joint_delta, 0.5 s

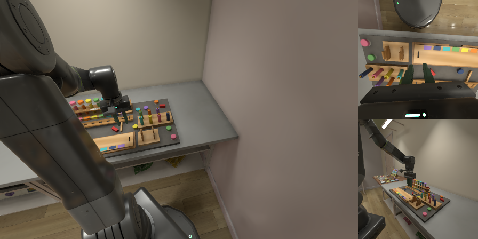R joints 25 20 99 0 60 0, 391 -222 167, 1 0 -100, 42 91 1, 24. Torso joints 431. Base. Camera -114 -60 654, 48 -51 -71, -73 -68 0

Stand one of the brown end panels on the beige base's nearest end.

R596552530497417492500 B500500500
